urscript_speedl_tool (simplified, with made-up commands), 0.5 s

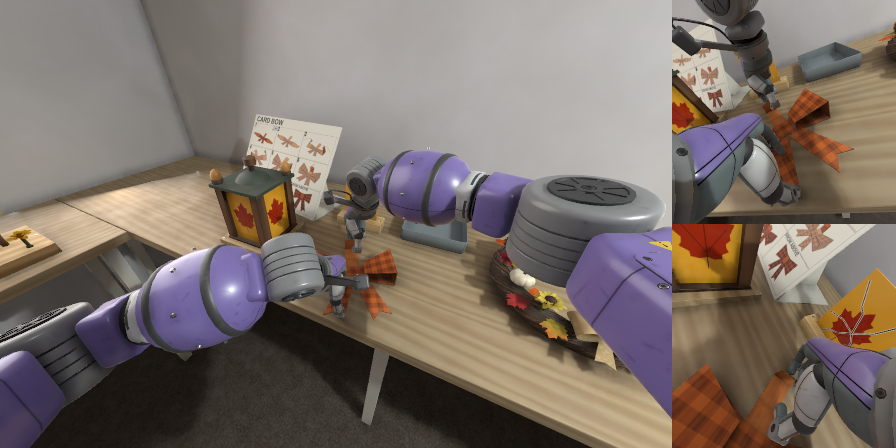R 46 389 457, 3 96 -29, -10 29 95, 29, tips 16 17 107, 16 78 107, 6 44 75, -10 40 66. L 13 388 299, 21 98 -2, -11 0 -99, 32, tips 15 -14 124, 15 -79 125, 6 -44 74, -10 -40 66. Base. Camera 405, 0 56 83, 100 0 0

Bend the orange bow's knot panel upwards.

right: speedl(in_tool([-0.001, -0.004, 0.026, 0.00, 0.00, 0.00]), a=5)
right: rq_move(178)
right: set_thumb([0.000, 0.000, 0.000])
right: set_index([0.000, 0.000, 0.000])
right: set_middle([0.000, 0.000, 0.000])
right: set_ring([0.000, 0.000, 0.000])
left: speedl(in_tool([0.000, 0.000, 0.000, 0.00, 0.00, 0.00]), a=5)
left: rq_move(173)
left: set_thumb([0.000, 0.000, 0.000])
left: set_index([0.000, 0.000, 0.000])
left: set_middle([0.000, 0.000, 0.000])
left: set_ring([0.000, 0.000, 0.000])
set_base([0.000, 0.000, 0.000])
